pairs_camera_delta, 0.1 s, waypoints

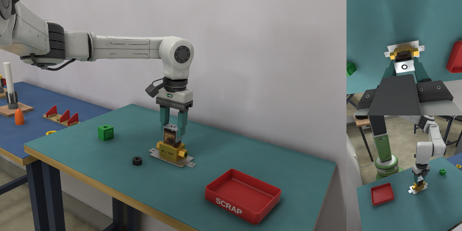R -1 39 901, -5 93 36, 83 24 -50, 48. Camera 460, 5 -93 -36

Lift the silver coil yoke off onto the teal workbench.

position x=+1 y=-10 z=-4 grip=-6
